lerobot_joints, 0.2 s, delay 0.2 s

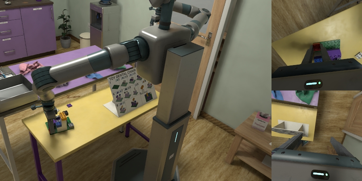R joints 106 76 -89 124 -78 101 -131, 444 -420 466, 0 0 -100, 0 -100 0, 128. L joints 60 75 -109 97 72 -44 108, 396 555 30, 0 0 -100, 97 -23 0, 30. Torso joints 823. Base. Camera -762 1055 1134, 57 -62 -54, -69 -72 9
{"right_j1.pos": 105.6, "right_j2.pos": 75.9, "right_j3.pos": -89.5, "right_j4.pos": 123.7, "right_j5.pos": -78.0, "right_j6.pos": 100.9, "right_j7.pos": -131.0, "right_grip.pos": 100, "left_j1.pos": 59.7, "left_j2.pos": 75.1, "left_j3.pos": -109.0, "left_j4.pos": 97.0, "left_j5.pos": 71.6, "left_j6.pos": -44.0, "left_j7.pos": 107.8, "left_grip.pos": 24, "t1.pos": 823.4, "forward.pos": 0.0, "left.pos": 0.0, "turn_left.pos": 0.0}

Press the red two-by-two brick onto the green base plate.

{"right_j1.pos": 105.6, "right_j2.pos": 75.6, "right_j3.pos": -89.5, "right_j4.pos": 123.5, "right_j5.pos": -78.0, "right_j6.pos": 100.9, "right_j7.pos": -130.9, "right_grip.pos": 100, "left_j1.pos": 58.4, "left_j2.pos": 73.9, "left_j3.pos": -109.0, "left_j4.pos": 95.1, "left_j5.pos": 71.9, "left_j6.pos": -42.5, "left_j7.pos": 107.3, "left_grip.pos": 0, "t1.pos": 823.1, "forward.pos": 0.0, "left.pos": 0.0, "turn_left.pos": 0.0}
